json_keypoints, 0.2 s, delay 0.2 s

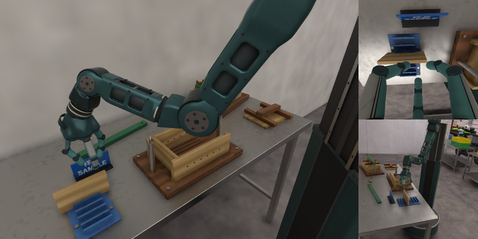R 546 -65 145, -6 1 -100, -98 -18 6, 41, tips 0 -29 152, 25 15 153, -25 14 152. Base. Camera 247 418 573, 7 -86 -51, -100 -8 -2
{"arm": {"points": [553.5, -66.3, 264.4, 576.2, -59.9, 142.8, 516.1, -70.7, 146.4], "thumb": [0.0, -29.0, 152.4], "index": [25.3, 14.6, 152.8], "middle": [-24.8, 14.3, 152.5]}, "base": [0.0, 0.0, 0.000]}

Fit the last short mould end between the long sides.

{"arm": {"points": [581.9, -36.2, 239.5, 611.7, -30.6, 119.4, 552.0, -42.9, 119.5], "thumb": [0.0, -28.9, 152.6], "index": [25.1, 14.7, 152.9], "middle": [-24.6, 14.3, 152.5]}, "base": [-0.2, 0.0, 0.000]}
